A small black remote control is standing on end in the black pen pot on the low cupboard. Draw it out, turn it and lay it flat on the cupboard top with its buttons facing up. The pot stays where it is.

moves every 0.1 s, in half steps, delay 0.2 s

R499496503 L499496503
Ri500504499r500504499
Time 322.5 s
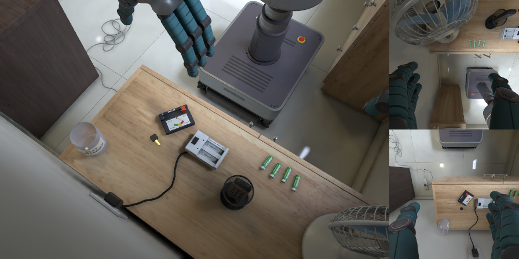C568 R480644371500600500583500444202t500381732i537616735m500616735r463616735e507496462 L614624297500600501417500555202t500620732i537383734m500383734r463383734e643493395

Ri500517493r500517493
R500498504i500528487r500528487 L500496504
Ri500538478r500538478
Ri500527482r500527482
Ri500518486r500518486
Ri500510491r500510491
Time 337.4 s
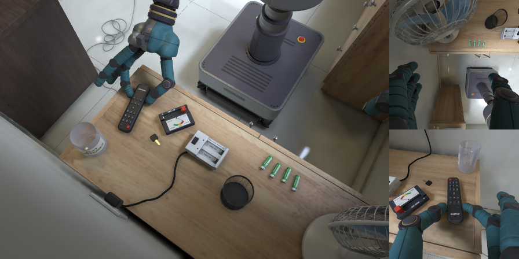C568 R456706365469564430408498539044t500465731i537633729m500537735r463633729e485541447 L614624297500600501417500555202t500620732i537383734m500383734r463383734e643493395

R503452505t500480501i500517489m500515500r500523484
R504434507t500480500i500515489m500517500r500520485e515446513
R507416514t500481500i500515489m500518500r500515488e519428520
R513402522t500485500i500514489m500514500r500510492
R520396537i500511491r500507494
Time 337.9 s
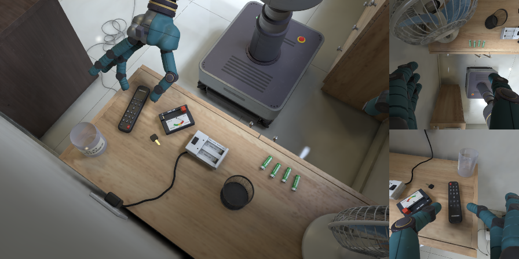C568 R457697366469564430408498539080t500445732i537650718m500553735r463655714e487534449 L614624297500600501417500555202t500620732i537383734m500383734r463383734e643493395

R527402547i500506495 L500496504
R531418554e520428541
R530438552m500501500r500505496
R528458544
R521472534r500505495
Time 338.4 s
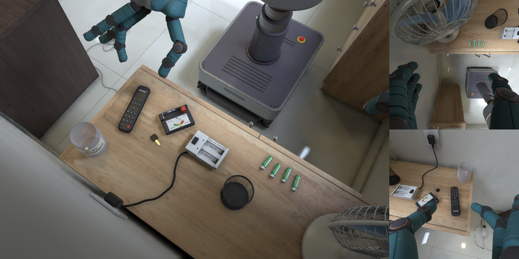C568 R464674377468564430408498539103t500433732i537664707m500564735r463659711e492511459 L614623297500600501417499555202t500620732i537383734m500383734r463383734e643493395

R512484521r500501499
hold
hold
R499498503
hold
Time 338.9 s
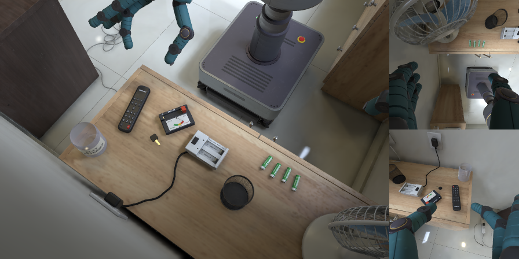C568 R468669382468564430408498539103t500433732i537664707m500564735r463665706e494504464 L614624297500600501417500555202t500620732i537383734m500383734r463383734e643493395

hold
hold
hold
R500498500
hold
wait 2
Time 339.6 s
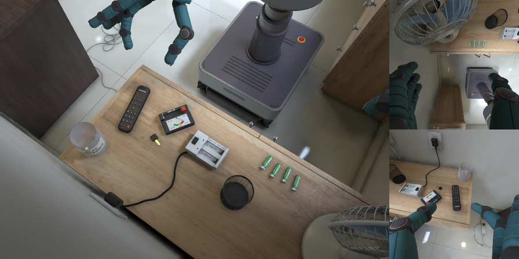C568 R468670382469564430408498539103t500433732i537664707m500564735r463664707e494504464 L614624297500600501417500555202t500620732i537383734m500383734r463383734e643493395

hold
hold
hold
hold
hold
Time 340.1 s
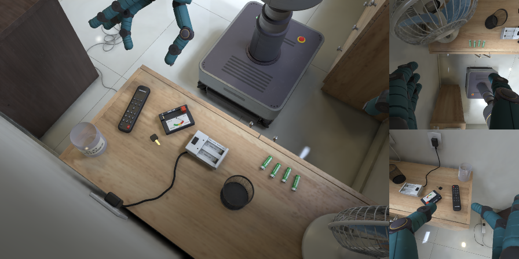C568 R468670382469564430408498539103t500433732i537664707m500564735r463664707e494504464 L614624297500600501417500555202t500620732i537383734m500383734r463383734e643493395

hold
hold
hold
hold
hold
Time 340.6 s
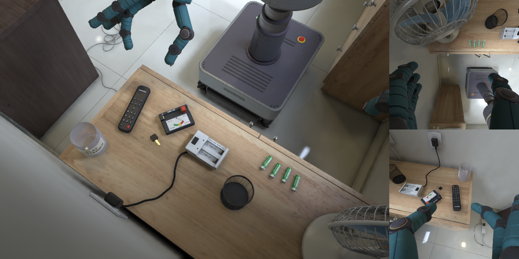C568 R468670382469564430408498539103t500433732i537664707m500564735r463664707e494504464 L614624297500600501417500555202t500620732i537383734m500383734r463383734e643493395

done
